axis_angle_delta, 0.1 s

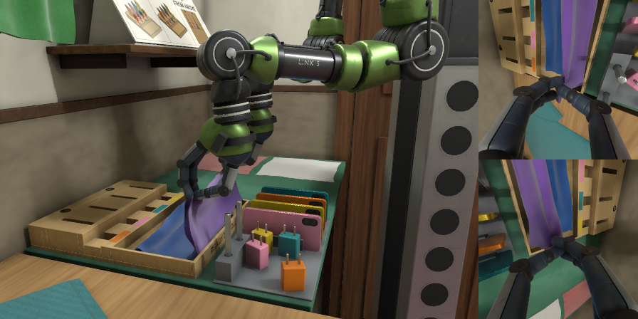R 363 114 135, 50 -14 -86, 83 -22 52, 0, tips 0 1 140, 12 -2 145, -12 9 143. L 404 307 135, 50 -14 -86, -83 22 -52, 0, tips 0 5 142, 12 -2 146, -12 -8 142. Base. Camera 290 913 350, 6 -97 -25, -100 -6 -1

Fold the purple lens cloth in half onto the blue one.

right position: 0.5 -0.1 -1.5; rotation: 0.24 0.97 0.00 1.2; thumb: 0.0 1.5 -0.9; index: 0.0 -1.9 -1.1; middle: 0.0 -1.0 -0.5
left position: 0.5 -0.1 -1.5; rotation: 0.24 0.97 0.00 1.2; thumb: 0.0 -1.8 -1.1; index: 0.0 2.1 -1.1; middle: 0.0 0.9 -0.4
base: 0.0 0.0 0.0
